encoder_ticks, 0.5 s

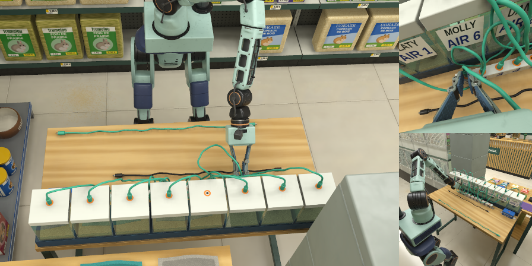R joints -55 55 -37 107 -8 -13 50, 649 211 870, 71 1 -71, 0 -100 -1, 12. Torso joints 374. Camera 1407 -89 2280, -56 10 -82, 9 99 6
1423,2676,1631,3260,1961,1901,2616,12,374

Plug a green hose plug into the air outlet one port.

1452,2692,1665,3238,1945,1925,2615,0,372
